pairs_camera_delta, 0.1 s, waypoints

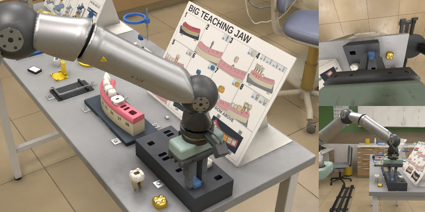R 78 162 1080, 1 83 56, -84 31 -44, 21. Camera 809, 0 -83 -56

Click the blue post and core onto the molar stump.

position x=-10 y=-22 z=-3 rotation rx=+0.0 ry=-0.4 rz=-0.3 grip=-11
